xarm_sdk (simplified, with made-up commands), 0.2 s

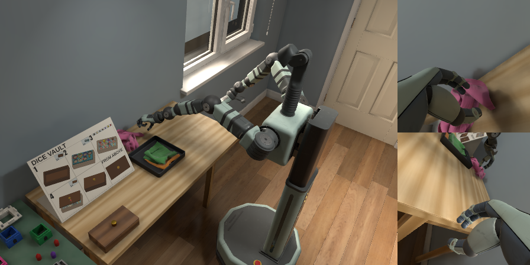R 519 -229 38, 6 14 -99, 51 85 15, 29, tips 12 18 104, 20 60 105, 5 60 105, -8 34 56. L 745 221 75, 29 11 -95, -88 -35 -31, 37, tips 13 -15 104, 20 -64 105, 5 -64 105, -8 -34 55. Base. Camera -263 1276 1194, 41 -67 -62, -82 -57 8
right.set_servo_cartesian([519.4, -229.2, 38.3, 171.1, -1.2, 149.0])
right.set_gripper_position(310)
right.move_thumb(12.4, 18.4, 104.5)
right.move_index(19.7, 60.3, 105.2)
right.move_middle(5.4, 60.4, 105.4)
right.move_ring(-8.3, 33.9, 55.6)
left.set_servo_cartesian([745.0, 220.7, 75.3, -162.2, -0.4, -68.3])
left.set_gripper_position(386)
left.move_thumb(12.8, -14.9, 104.3)
left.move_index(20.0, -64.3, 105.1)
left.move_middle(5.4, -63.9, 105.5)
left.move_ring(-8.2, -34.1, 55.1)
base.move(0.0, 0.0, 0.0)

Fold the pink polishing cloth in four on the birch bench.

right.set_servo_cartesian([519.8, -229.2, 37.8, 171.1, -1.2, 149.0])
right.set_gripper_position(316)
right.move_thumb(12.3, 17.4, 104.9)
right.move_index(19.8, 60.2, 105.2)
right.move_middle(5.3, 60.5, 105.4)
right.move_ring(-8.3, 34.2, 55.3)
left.set_servo_cartesian([746.0, 220.7, 72.8, -162.2, -0.4, -68.1])
left.set_gripper_position(389)
left.move_thumb(12.9, -14.7, 104.4)
left.move_index(19.9, -64.6, 105.0)
left.move_middle(5.4, -64.0, 105.5)
left.move_ring(-8.2, -34.1, 55.2)
